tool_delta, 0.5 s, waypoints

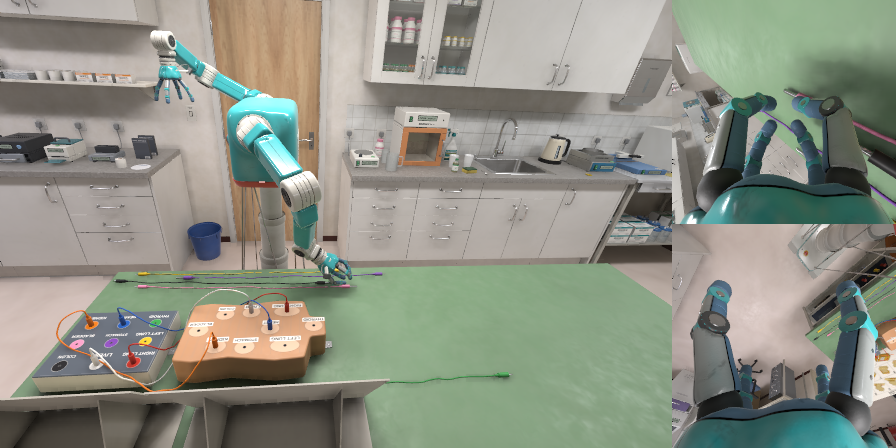R -682 177 1420, 1 100 0, 9 0 -100, 126, tips 0 -73 123, 72 0 123, 0 72 123, -72 0 123. L 72 727 950, 75 66 5, -42 53 -74, 28, tips 0 21 123, 20 0 123, 0 -21 123, -21 0 123. Base. Camera 1625, 2 47 88, 100 -5 0

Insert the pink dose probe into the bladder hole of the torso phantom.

R500500500500500500500t500500500m500500500 L487518521500500500494t500496500i495500500m500505500r505500500 B500500500
